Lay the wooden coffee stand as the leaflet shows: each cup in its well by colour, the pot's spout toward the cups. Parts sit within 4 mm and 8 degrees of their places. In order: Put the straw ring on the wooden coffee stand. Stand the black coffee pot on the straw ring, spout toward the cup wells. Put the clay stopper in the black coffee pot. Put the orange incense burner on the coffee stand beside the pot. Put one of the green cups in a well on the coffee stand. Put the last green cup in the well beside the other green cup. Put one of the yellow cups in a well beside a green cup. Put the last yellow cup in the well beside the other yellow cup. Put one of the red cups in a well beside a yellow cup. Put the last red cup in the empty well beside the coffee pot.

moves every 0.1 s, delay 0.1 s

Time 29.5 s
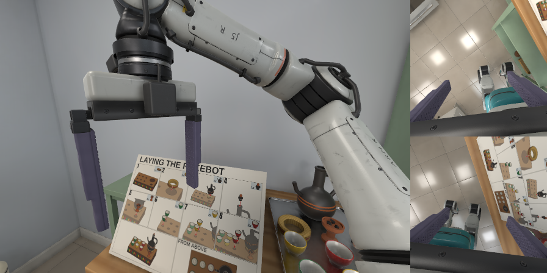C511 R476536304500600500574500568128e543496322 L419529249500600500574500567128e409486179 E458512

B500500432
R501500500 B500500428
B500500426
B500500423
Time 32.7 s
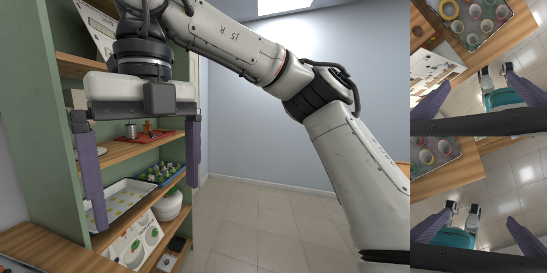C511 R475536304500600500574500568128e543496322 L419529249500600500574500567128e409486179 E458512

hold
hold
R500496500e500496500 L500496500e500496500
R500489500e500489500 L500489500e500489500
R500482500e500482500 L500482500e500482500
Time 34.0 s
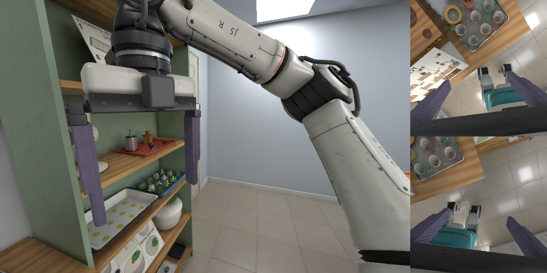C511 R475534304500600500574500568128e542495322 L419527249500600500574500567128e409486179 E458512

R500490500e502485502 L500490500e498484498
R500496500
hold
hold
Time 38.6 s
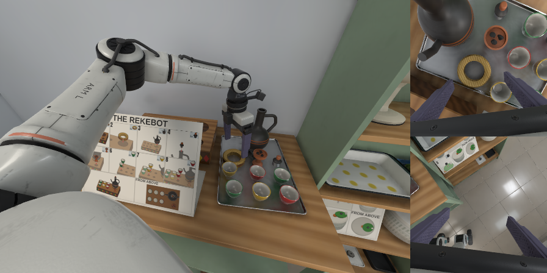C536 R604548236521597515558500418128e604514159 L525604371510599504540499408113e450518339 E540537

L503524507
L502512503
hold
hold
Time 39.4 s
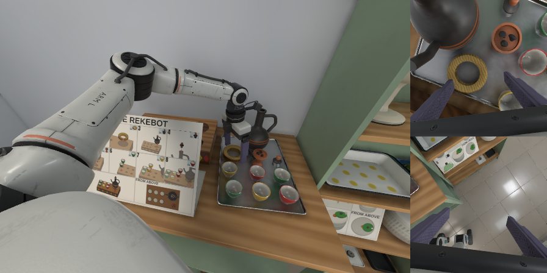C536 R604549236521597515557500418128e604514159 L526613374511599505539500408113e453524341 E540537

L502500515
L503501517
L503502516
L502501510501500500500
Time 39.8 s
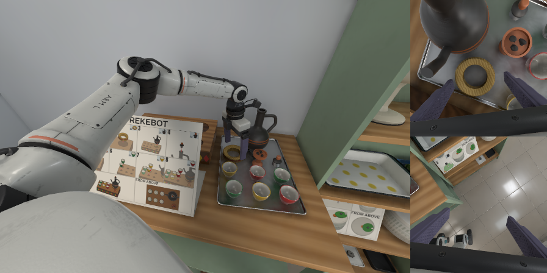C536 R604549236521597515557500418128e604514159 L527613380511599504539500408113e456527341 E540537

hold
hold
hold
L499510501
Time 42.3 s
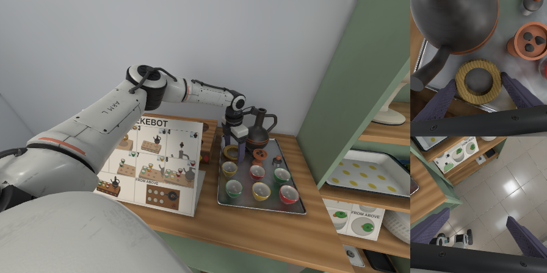C536 R604548236521597515557500418128e604514159 L527621382511599505539500408099e459531341 E540537

L499475500
L496469501
L490462504500498500500
L483459507499495500500e484479497
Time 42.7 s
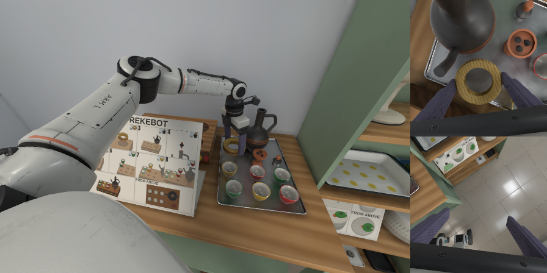C536 R604548236521597515557500418128e604514159 L526609382511599506540501408099e456526341 E540537

L474462510499494500500
L466469514500493500500
L462479519500492500500
L460487523499492500500
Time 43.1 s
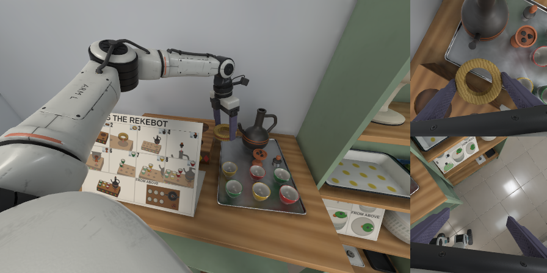C536 R604549236521597515557500418128e604514159 L513594388511599507549500413099e446519340 E540537

L461496528499493501500
L462503531500493501500
L465506530500493500500
L469506528501494500500
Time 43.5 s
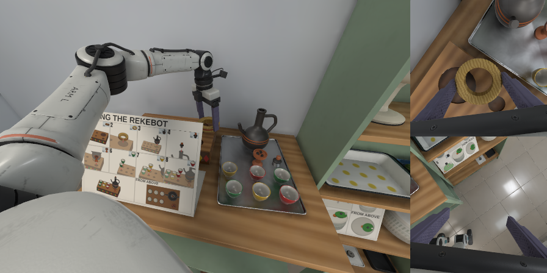C536 R604549236521597515557500418128e604514159 L496593400510599506558499419099e439521340 E540537

L476505522501496501500
L483503516
L492501508500499500500
L498500502
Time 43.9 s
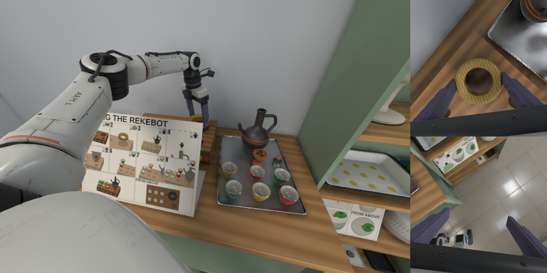C536 R604549236521597515557500418128e604514159 L486594409510599507562500422099e438525341 E540537

hold
hold
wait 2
L499506500
L499513500
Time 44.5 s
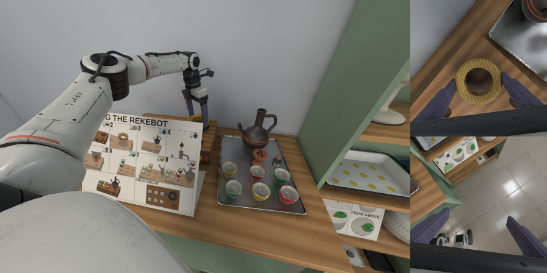C536 R604549236521597515557500418128e604514159 L486594409510599507563499422099e438525341 E540537

L499514500
L500512500
L500509500
L500506500501500500511
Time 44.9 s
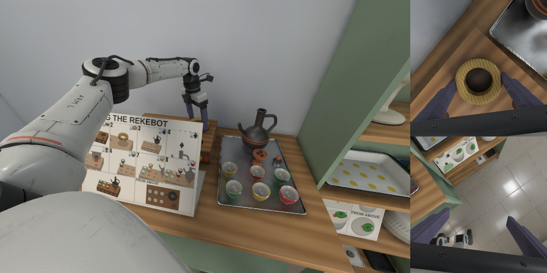C536 R604549236521597515557500418128e604514159 L486600409510599507563499422099e438527342 E540537

L499503500
L499501500500500500500
hold
hold
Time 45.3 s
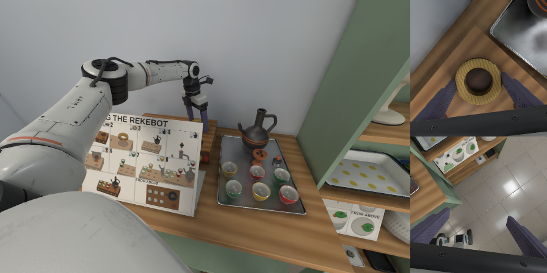C536 R604549236521597515557500418128e604514159 L486602409510599508563500422105e437528342 E540537

hold
hold
hold
L500492500
L501483500
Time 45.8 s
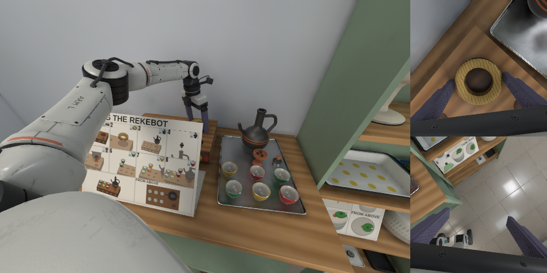C536 R604549236521597515557500418128e604514159 L486601409510599507563500422110e437528342 E540537

L505474499
L510468497500500500486e508485497
L521463495502498498500e508481496
L531462493504496496468e507481496
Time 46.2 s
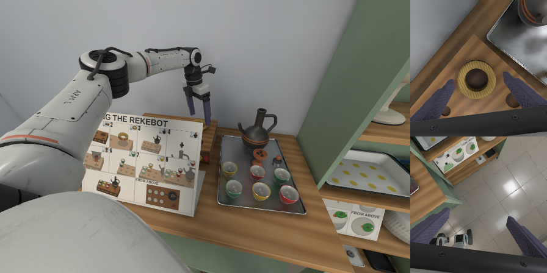C536 R604548236521597515557500418128e604514159 L489589408510599508563500422110e439523341 E540537

L538465492504495495500e509483495
L543469492505495494461
L546474491506495493500
L548478491506494493500
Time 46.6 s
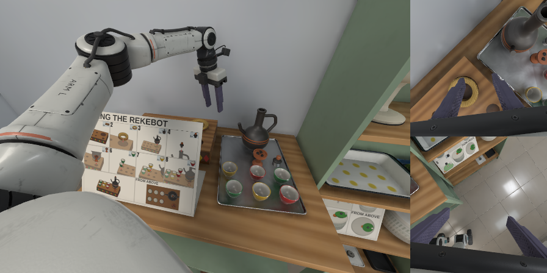C536 R604548236521597515557500418128e604514159 L507574405518597517569500427060e443516339 E540537

L550481491507494493500
L551484491507494493500e520489495
L551487492507494494500e526490494
L551491492506495495500e530494493
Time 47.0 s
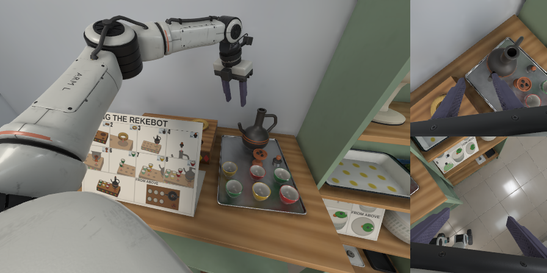C536 R604548236521597515557500418128e604514159 L529566401525592529576500434060e451511337 E540537

L549500494505496495500e532499494
L545506496504497496500
L535509497503498498500
L524508497
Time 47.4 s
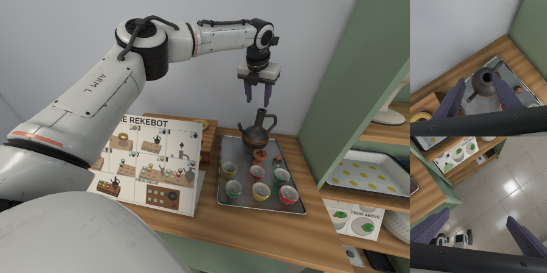C536 R604549236521597515557500418128e604514159 L550566398528589537579500439060e465511334 E540537

L512505498
L504502500
L500500501
hold
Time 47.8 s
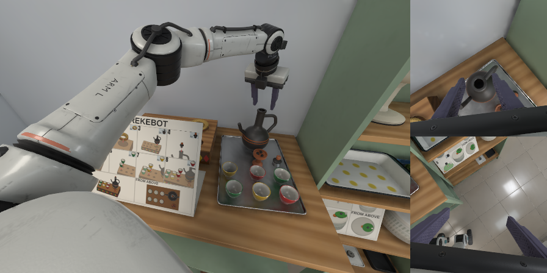C536 R604549236521597515557500418128e604514159 L555568398528588538580500440060e472513333 E540537

L500501500
L499508500
L498516501
L498519501
L500516500
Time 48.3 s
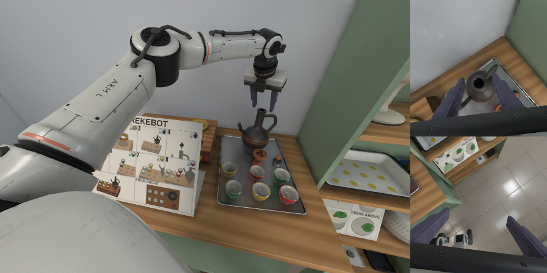C536 R604549236521597515557500418128e604514159 L554572398528588538580500439060e471514334 E540537

L500509500
hold
hold
L500500500500500500460
L500500500500500500460
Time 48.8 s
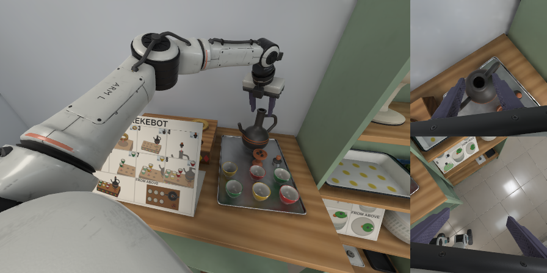C536 R604549236521597515557500418128e604514159 L554576398528588538580500439060e470516335 E540537

L500500500500500500460
hold
hold
L500500500500500500461
hold
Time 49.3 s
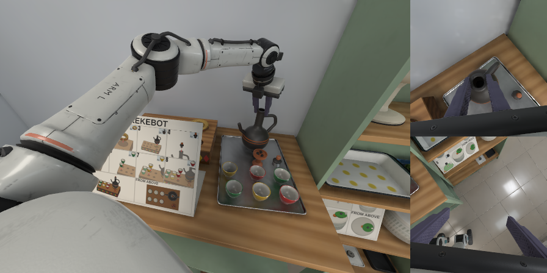C536 R604549236521597515557500418128e604514159 L554576398528588538580500439034e470516335 E540537

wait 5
L500493500
L499486500
L497477501e498489496
L491473501e492487497
L481473503501501499500e481487501
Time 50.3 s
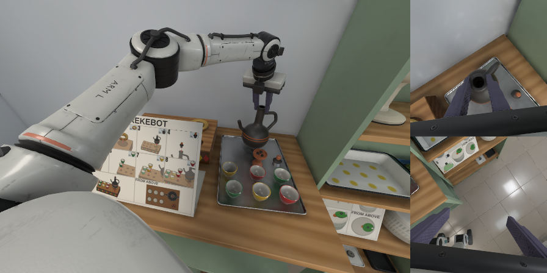C536 R604548236521597515557500418128e604514159 L553571398528589537580500439034e470514334 E540537

L471475505500503499500e471488504
L464476507500504500500e466490504
L462476506500505500500e464492503
L461477506501506500500e464494503
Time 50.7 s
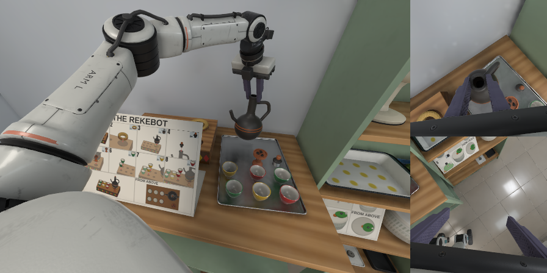C536 R604548236521597515558500418128e604513159 L542561400530588536577500436034e459509335 E540537

L460477507500506499500e466496502
L459479508500506500500e468498500
L460480508500507500500e471499499
L460480507501506500500e472500498
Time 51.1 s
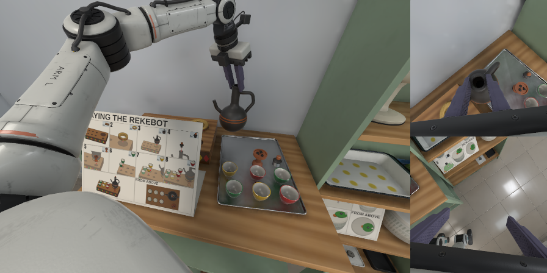C536 R604548236521597515558500418128e604514159 L524551403533588533571500429034e444507335 E540537

L459481507501505499500e473501498
L458485507500505499500e474502497
L457489507500503500500
L460495506500501500500
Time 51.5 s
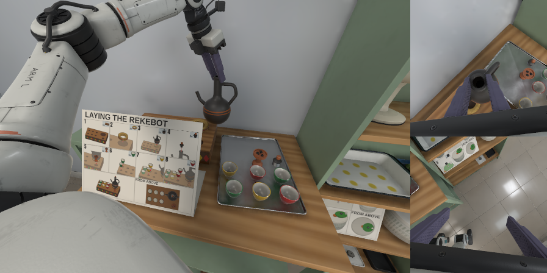C536 R604548236521597515557500418128e604514159 L505544407536588530564500423034e431508334 E540537

L465499505
L472502504
L480502503
L490500501
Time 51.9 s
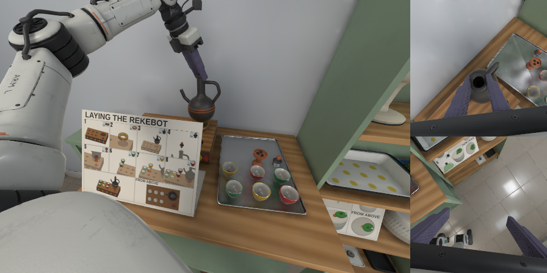C536 R604548236521597515557500418128e604514159 L489544409537588530563500422034e422511333 E540537

hold
hold
hold
hold
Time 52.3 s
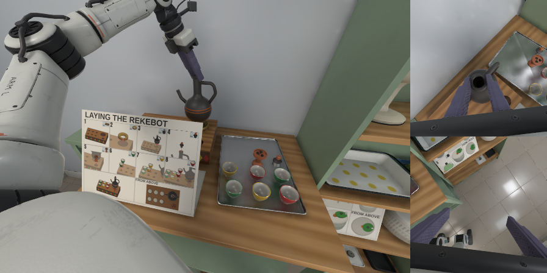C536 R604548236521597515557500418128e604514159 L487544410536588529563500423034e420512333 E540537

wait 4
L499505499
L499511498501501501500
L499514499500501501500
L500512499e496503499
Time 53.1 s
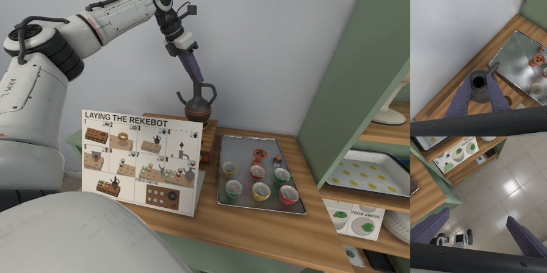C536 R604548236521597515557500418128e604514159 L487547409536588530563501422034e419513333 E540537

L500509499e497501499
L499505499
hold
L500501499500500500520
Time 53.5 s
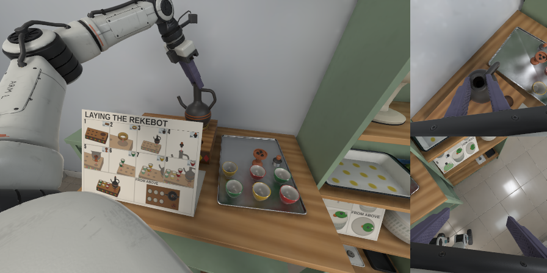C536 R604548236521597515557500418128e604514159 L487552409536588529562500422034e418514333 E540537

hold
L500501500
hold
hold
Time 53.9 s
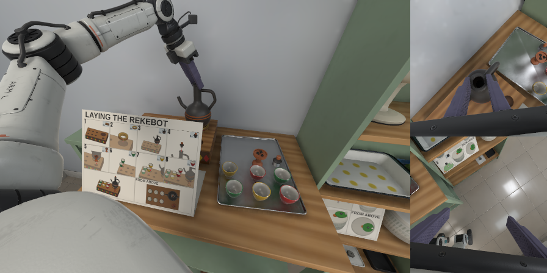C536 R604548236521597515557500418128e604514159 L487552409536588530562501422044e418514333 E540537

hold
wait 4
L500501500
hold
hold
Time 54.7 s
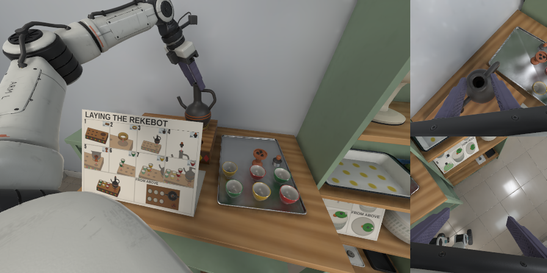C536 R604548236521597515557500418128e604514159 L487553409536588529562500422054e418514333 E540537

hold
L499493500
L500485500
L504480499
R500500500 L510480497
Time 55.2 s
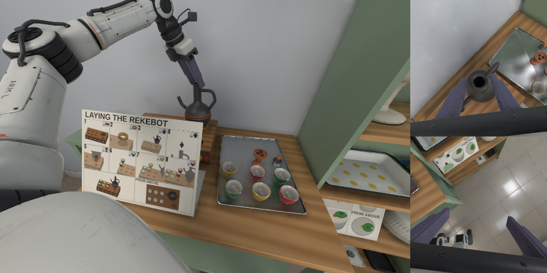C536 R604548236521597515557500418128e604514159 L486549410536589529562500422054e419513333 E540537

L523485493
L535492488500500501496
L542502484499501501500e521490502
L545511482499501501492e521492502
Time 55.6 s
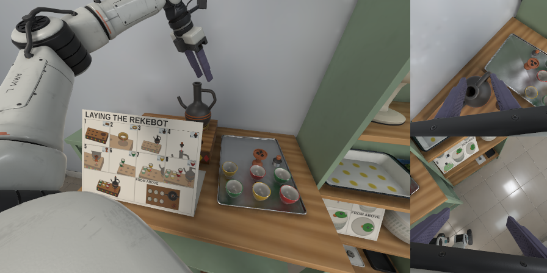C536 R604548236521597515557500418128e604514159 L496543406536589529562501422054e426509334 E540537

L544517482499501501500e520497502
L542522481499502501496e519501503
L540526480e518502504
L539528480499501501496e519503503
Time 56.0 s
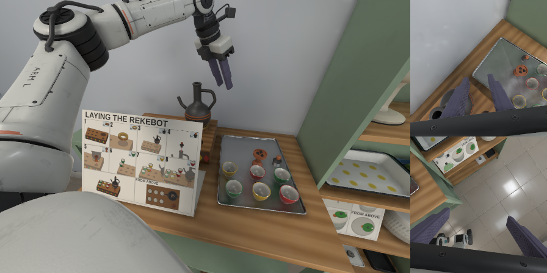C536 R604548236521597515557500418128e604514159 L516550398534590527561501421042e435507335 E540537

L538528479499502501500e522503503
L538529480499502501500
L537530480499502501500
L537530480499502501500
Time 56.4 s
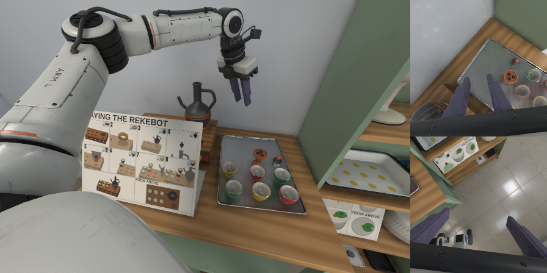C536 R604548236521597515557500418128e604514159 L533563389533591525559501419038e445509336 E540537

L536531480499501501500
L536531480499501501500e532508499
L536532481499502501500e532509497
L535533481e531511496
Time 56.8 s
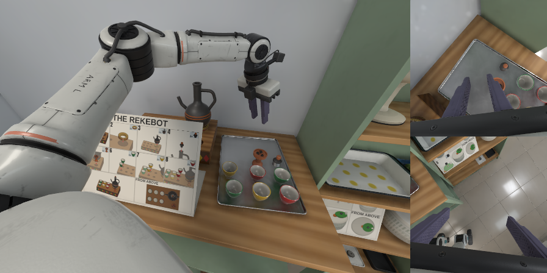C536 R604548236521597515557500418128e604513159 L549577380531592523558501418038e459513337 E540537

L534534482499501500500e532516496
L532535483499501501500e532518494
L528536485499501501500e530519493
L523536487e524520494
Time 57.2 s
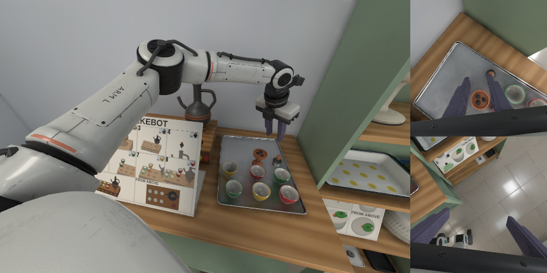C536 R604548236521597515557500418128e604514159 L565592372530593521556500417038e474519334 E540537

L515530492500501500500e516515495
L508522496e508510497
L503512499e502508500
Le499502500
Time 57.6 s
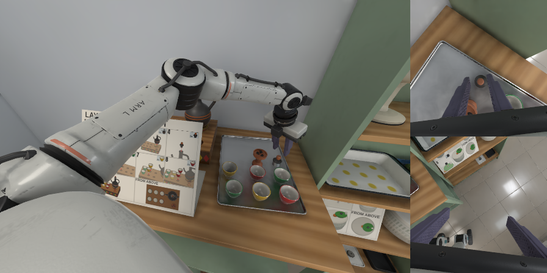C536 R604548236521597515557500418128e604514159 L572606368530594520555500417038e482527332 E540537

hold
hold
L500508499
L500517499
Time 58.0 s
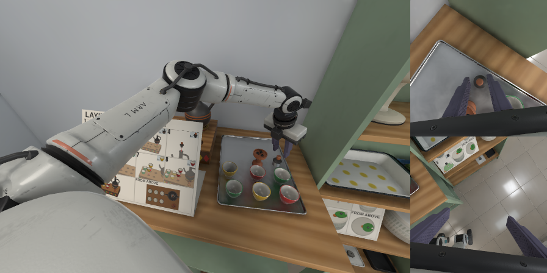C536 R604548236521597515557500418128e604514159 L572607368530593520555500416038e482527332 E540537

L500519499
L500515500
L500509500
hold
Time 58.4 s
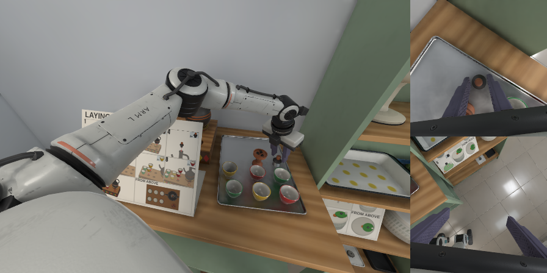C536 R604548236521597515557500418128e604514159 L572614368530593520555500416038e483531332 E540537

hold
L500500500500500500462
hold
hold
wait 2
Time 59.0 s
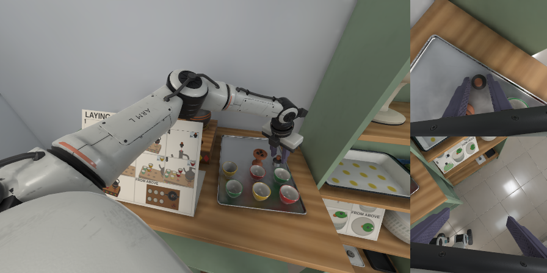C536 R604548236521597515557500418128e604514159 L572615368530593520555500416036e483531333 E540537

hold
hold
hold
L500492500
L500485500
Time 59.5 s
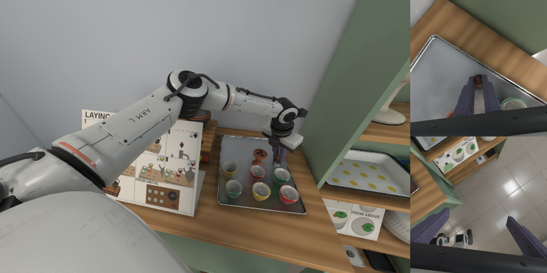C536 R604548236521597515557500418128e604514159 L572615368530593520555500416016e483531333 E540537

L499479500
L497475501
L490467505500498500500e488480502
L481461509500496500500e481474503
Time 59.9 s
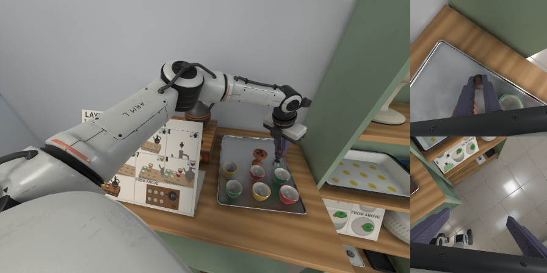C536 R604548236521597515557500418128e604514159 L571604368530593520555500417016e481527333 E540537

L474459513500494500500e476474504
L470460514499493500500e474477504
L468461516499492500500
L466462517500491501500
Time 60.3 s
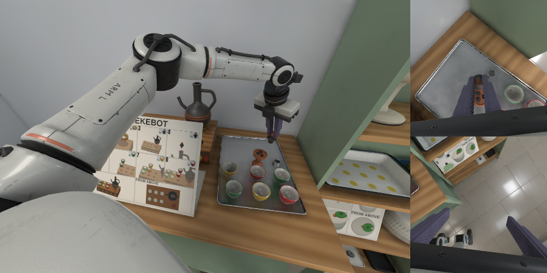C536 R604548236521597515557500418128e604514159 L559586374528593523563500422016e471516335 E540537

L465463517500491501500
L465464518500490500500
L465465518500490500500e478484497
L464465519500490501500e481484495
